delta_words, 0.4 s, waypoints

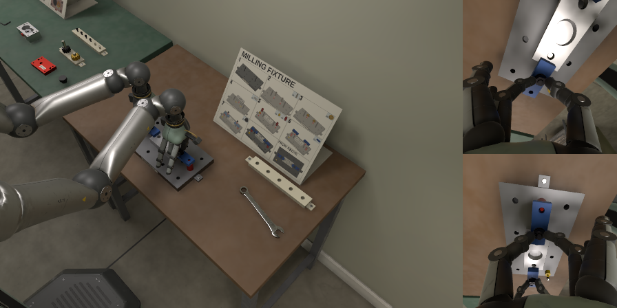R -172 1067 799, -1 100 0, -54 0 -84, 13, tips 0 -17 144, 23 91 139, 0 14 145, -23 86 142. L -286 1067 912, 0 100 0, -35 -1 -94, 14, tips 0 17 145, 23 -81 143, 0 -14 146, -23 -83 143. Base. Camera 1158, 0 81 59, 100 0 0

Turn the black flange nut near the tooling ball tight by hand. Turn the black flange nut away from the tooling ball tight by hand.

R up 2 away 1 cw 16 open 2t500499500i500500500m500502500r500500500 L up 2 cw 15 open 2t500501500i500500500m500499500r500498499 B500500500
